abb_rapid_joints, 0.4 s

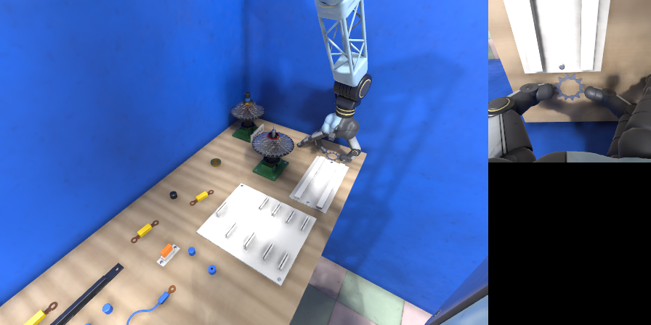R joints 10 89 -34 81 -106 -35 79, 623 -373 0, -1 0 -100, 94 34 -1, 49, tips 0 -37 160, 30 125 157, 0 35 161, -30 121 160. Torso joints 856. Camera 184 282 597, 64 -39 -66, -53 -85 -1
MoveAbsJ [9.6,88.5,-33.8,81.4,-106.3,-35.4,79.0], vmax, fine, tool0;
g_MoveTo 48.6;
Set_thumb [0.0,-37.1,159.7];
Set_index [30.3,124.7,156.7];
Set_middle [0.0,34.8,161.2];
Set_ring [-30.3,121.2,160.1];
Set_torso [856.0];

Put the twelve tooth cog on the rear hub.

MoveAbsJ [9.7,88.8,-33.7,81.2,-106.1,-35.2,78.9], vmax, fine, tool0;
g_MoveTo 49.1;
Set_thumb [0.0,-37.0,158.7];
Set_index [30.3,124.7,156.6];
Set_middle [0.0,34.9,160.1];
Set_ring [-30.3,125.6,155.7];
